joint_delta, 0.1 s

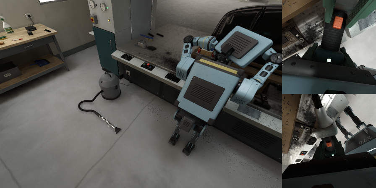R joints 150 18 -92 86 137 -91 112, 431 -3 365, -27 22 -94, -64 -77 0, 30. L joints 140 28 -75 124 -76 91 -120, 375 45 319, 23 -19 -96, -64 -77 0, 70. Torso joints 361. Base. Camera -1038 -113 1046, 56 45 -70, 64 -77 1

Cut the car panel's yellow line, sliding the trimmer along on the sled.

R505498504489503488497500 L503502504502501500502490 B500500500
